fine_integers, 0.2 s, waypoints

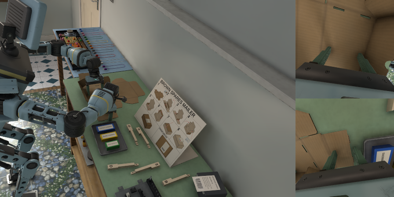R 583 -250 17, 0 8 -100, -2 -100 -8, 50. L 579 -8 16, 0 -21 -98, -100 1 0, 83. Base. Camera 174 -1268 1017, 44 66 -61, 88 -45 14
58288,-25013,1695,-30585,345,45,5030,57853,-754,1636,20947,-21193,2246,8322,0,0,0

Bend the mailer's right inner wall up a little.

58546,-23520,1269,-30604,349,-40,5030,57866,-764,-291,20898,-21068,1994,8397,-10,1,1
